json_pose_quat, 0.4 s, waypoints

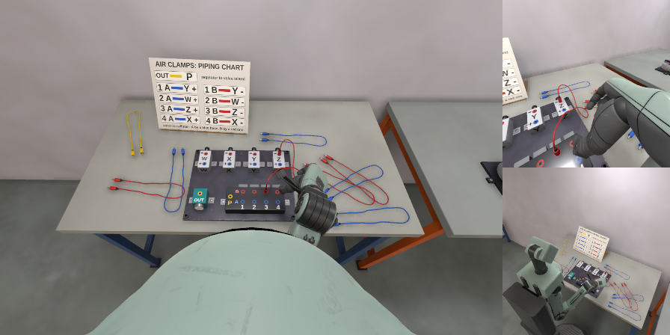R 477 -131 154, 41 37 -84, 67 -74 0, 42, tips 20 14 145, 20 96 144, 8 53 89, -13 49 79. Base. Head 0 56. Camera 101 0 782, 56 0 -83, 0 -100 0
{"arm": {"position": [0.477, -0.131, 0.154], "rotation": [0.102, -0.895, -0.342, -0.268], "gripper": 0.042, "thumb": [0.020, 0.014, 0.145], "index": [0.020, 0.096, 0.144], "middle": [0.008, 0.053, 0.089], "ring": [-0.013, 0.049, 0.079]}, "base": [0.000, 0.000, 0.000], "head": [0.001, 0.977]}

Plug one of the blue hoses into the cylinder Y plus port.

{"arm": {"position": [0.476, -0.170, 0.162], "rotation": [0.055, -0.931, -0.162, -0.321], "gripper": 0.023, "thumb": [0.022, 0.027, 0.129], "index": [0.023, 0.081, 0.131]}, "head": [-0.002, 0.977]}
